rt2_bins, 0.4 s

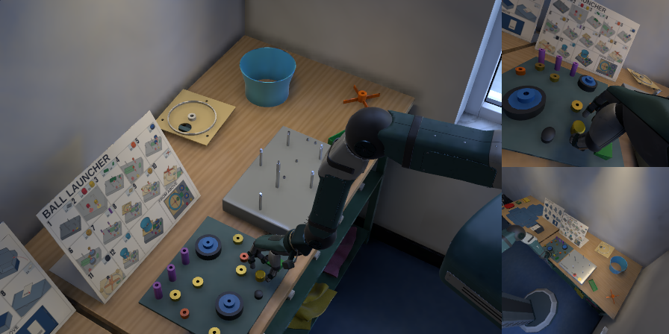R 531 275 877, -3 31 -95, 100 8 -1, 24, tips 15 20 124, 15 73 125, 6 44 74. Base. Camera -129 884 2249, 51 -44 -74, -65 -76 0

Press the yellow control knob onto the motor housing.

0 128 128 121 128 128 128 215 128 132 128 128 124 128 128 128 128 128 128 128
